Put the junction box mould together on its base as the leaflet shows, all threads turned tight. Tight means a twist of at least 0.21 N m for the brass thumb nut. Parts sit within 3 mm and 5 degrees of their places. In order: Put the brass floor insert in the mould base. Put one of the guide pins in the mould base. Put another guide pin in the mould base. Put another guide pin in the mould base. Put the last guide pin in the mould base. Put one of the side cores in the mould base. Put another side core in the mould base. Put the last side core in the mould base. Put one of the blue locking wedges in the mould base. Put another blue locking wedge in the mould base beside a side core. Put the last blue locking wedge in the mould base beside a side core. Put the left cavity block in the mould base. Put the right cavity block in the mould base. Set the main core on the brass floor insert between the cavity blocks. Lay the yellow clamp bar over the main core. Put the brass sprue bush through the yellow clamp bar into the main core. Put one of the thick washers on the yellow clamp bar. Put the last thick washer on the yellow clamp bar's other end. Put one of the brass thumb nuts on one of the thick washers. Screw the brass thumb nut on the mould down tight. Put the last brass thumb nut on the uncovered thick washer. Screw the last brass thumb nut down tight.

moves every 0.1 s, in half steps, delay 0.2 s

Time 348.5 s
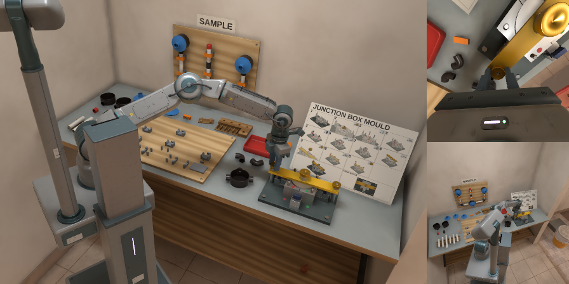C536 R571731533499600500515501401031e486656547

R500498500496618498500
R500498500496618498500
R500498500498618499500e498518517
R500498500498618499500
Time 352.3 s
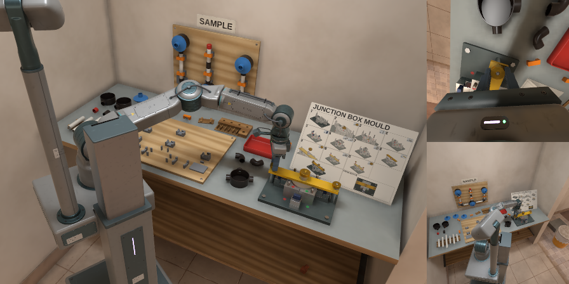C536 R571731532500600500505500600030e487667556

hold
hold
R498502499500502500510
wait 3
R500498500500478500500
R500498500500434500500
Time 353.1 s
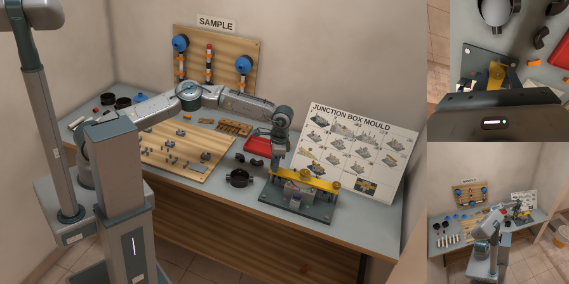C536 R571731532500600500505500600040e486667556

R500498500500400500500e499492497
R500500500500386500500
R500502500499384502500
R500500500499384502500
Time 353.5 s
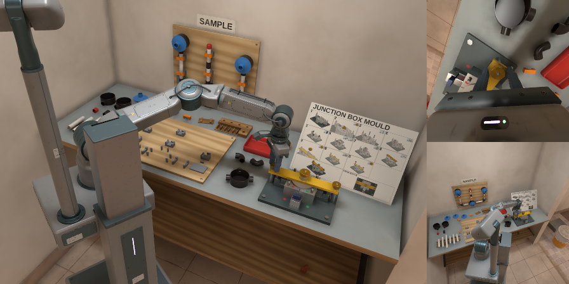C536 R571731532500600500468500595040e486666555

R500498500502384501500
R499498502502386501500e499488493
R500500500502386501500
R498500499499384502500
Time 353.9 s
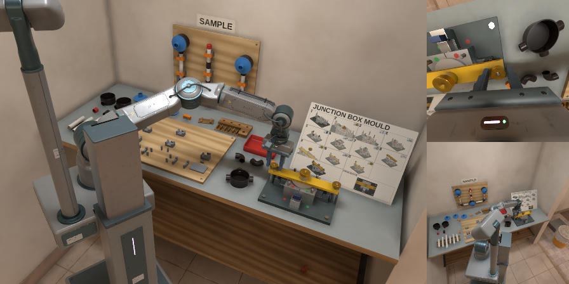C536 R571731533500600500406500534040e486662553

R499500497500384500500
R498500499500384500500
R500498500500408500500e501490494
R500498500499450502500
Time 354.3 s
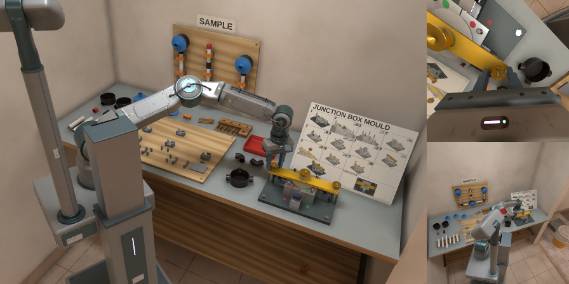C536 R571731532500600500406500465040e486660551

R500500500
hold
R500500500500502500460
R500500500
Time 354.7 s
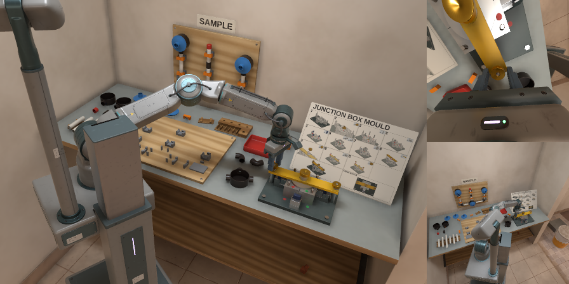C536 R571731532500600500429500430040e486659551

hold
hold
R500500500500508500500
R500500500500524500500
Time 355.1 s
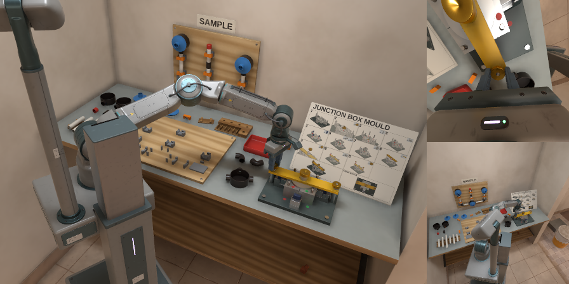C536 R571731532500600500428500430031e486659551

R500500500500536500500
R500500500500542500500
R500500500500544500500
R500500500501542498500
